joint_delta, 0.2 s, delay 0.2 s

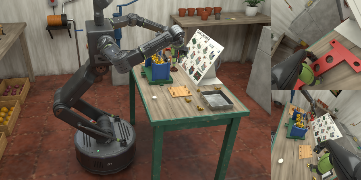R joints -42 96 67 89 121 -89 -42, 395 -441 1059, -2 0 -100, 61 80 -1, 44, tips 15 17 124, 24 77 125, 6 76 125, -10 40 66, -21 39 60. L joints 91 33 -112 57 81 -40 36, 688 275 816, -1 0 -100, -100 -3 1, 57, tips 15 -11 124, 24 -83 125, 6 -83 125, -10 -40 66, -21 -39 60. Torso joints 340. Base. Camera -100 -1620 1615, 19 84 -50, 98 -22 0

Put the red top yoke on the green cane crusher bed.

R500500500500500500500501t500500500i500500500m500500500r500499500l501500500 L501500500501500500500478t501490500i500507500m500507500r500500500l501500500
